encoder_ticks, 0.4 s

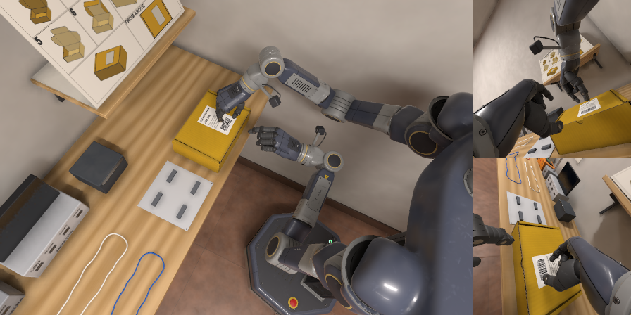R joints 15 56 -42 75 55 -83 -29, 574 -31 121, 4 -1 -100, 46 89 1, 17, tips 15 24 124, 15 69 125, 7 43 74, -10 40 66, -21 39 59. L joints -23 20 -53 90 -82 -100 81, 452 -20 145, 80 30 -52, -45 -25 -85, 33, tips 15 -14 124, 15 -80 125, 7 -43 74, -10 -40 66, -21 -39 59. Torso joints 539. Base. Camera 295 410 889, 19 -40 -90, -78 -62 11
2216,2686,1568,2901,2678,1105,1721,17,15,24,124,15,69,125,7,43,74,-10,40,66,-21,39,59,1784,2279,1443,3071,1117,913,2968,33,15,-14,124,15,-80,125,7,-43,74,-10,-40,66,-21,-39,59,539,0,0,2048

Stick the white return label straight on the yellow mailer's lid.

2203,2787,1598,2919,2710,1032,1774,31,15,15,125,15,78,125,6,43,74,-10,40,67,-21,39,59,1719,2311,1459,3107,1163,830,2890,69,15,13,122,15,-105,124,7,-43,74,-10,-40,66,-22,-39,59,540,0,0,2048
